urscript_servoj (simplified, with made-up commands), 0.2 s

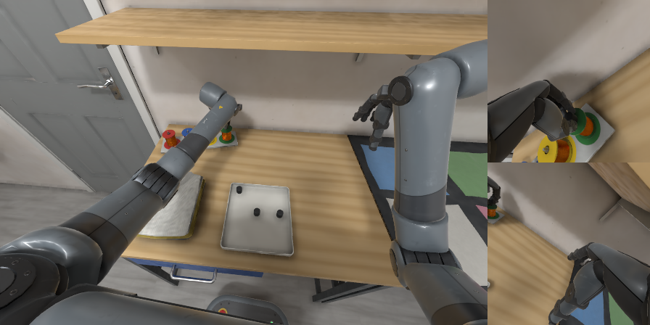R joints 34 25 -1 122 24 -115 23, 555 -252 1093, 0 0 -100, 100 0 0, 96, tips 17 -13 122, 29 106 123, 6 107 125, -18 107 121. L joints 52 16 -20 55 15 -65 28, 778 190 896, 0 0 -100, -100 -7 0, 12, tips 16 -32 123, 25 -60 125, 6 -61 124, -14 -43 56. Torso joints 649. Base. Head 9 49. Camera 127 12 1401, 65 10 -75, 15 -99 0
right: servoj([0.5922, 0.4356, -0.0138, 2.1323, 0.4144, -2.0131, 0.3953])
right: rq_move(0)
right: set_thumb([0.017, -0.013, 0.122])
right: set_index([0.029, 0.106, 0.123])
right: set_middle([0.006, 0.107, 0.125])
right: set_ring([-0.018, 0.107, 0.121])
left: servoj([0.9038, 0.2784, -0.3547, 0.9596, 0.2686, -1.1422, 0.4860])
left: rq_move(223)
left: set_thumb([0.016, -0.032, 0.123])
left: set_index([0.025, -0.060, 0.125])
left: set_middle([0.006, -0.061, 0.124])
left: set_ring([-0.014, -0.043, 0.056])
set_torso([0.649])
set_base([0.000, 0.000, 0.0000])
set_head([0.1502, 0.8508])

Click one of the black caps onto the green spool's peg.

right: servoj([0.5934, 0.4358, -0.0145, 2.1292, 0.4145, -2.0117, 0.3951])
left: servoj([0.9018, 0.2752, -0.3581, 0.9482, 0.2697, -1.1347, 0.4860])
left: rq_move(254)
left: set_thumb([0.021, -0.060, 0.112])
left: set_index([0.024, -0.044, 0.119])
left: set_middle([0.006, -0.050, 0.119])
left: set_ring([-0.013, -0.043, 0.056])
set_base([0.000, 0.000, 0.0006])
set_head([0.1526, 0.8508])
